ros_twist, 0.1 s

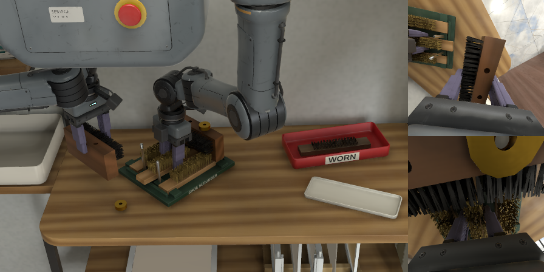R 337 -22 38, -6 7 -100, -68 -74 -1, 36. L 211 131 190, 0 0 -100, -74 68 0, 55. Base. Camera -925 -236 985, 82 8 -57, 7 -100 -5

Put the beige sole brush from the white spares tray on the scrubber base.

right_twist: {linear: {x: 0.026, y: 0.001, z: -0.001}, angular: {x: 0.04, y: 0.00, z: 0.06}}
right_gripper: {position: 0.000}
left_twist: {linear: {x: 0.000, y: 0.000, z: 0.000}, angular: {x: 0.00, y: 0.00, z: 0.00}}
left_gripper: {position: 0.046}
cmd_vel: {linear: {x: 0.000, y: 0.000}, angular: {z: 0.00}}
